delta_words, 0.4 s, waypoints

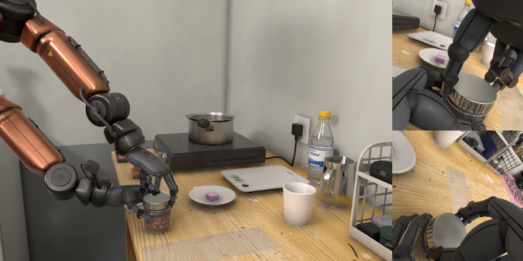R -81 296 671, 1 100 1, 90 0 -43, 51, tips 22 8 104, 19 72 105, 4 70 104, -8 36 47. L -81 328 674, 74 38 -55, -60 1 -80, 54, tips 16 -6 105, 18 -72 105, 3 -73 105, -11 -71 102. Camera 362, 0 21 98, 100 -1 0

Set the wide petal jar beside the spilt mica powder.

R right 1 up 2 away 3 ccw 11 close 14t487537490i500482498m501483496r500499500 L down 4 near 1 tipaway 0 close 15t498464491i499520497m500513498r501506500
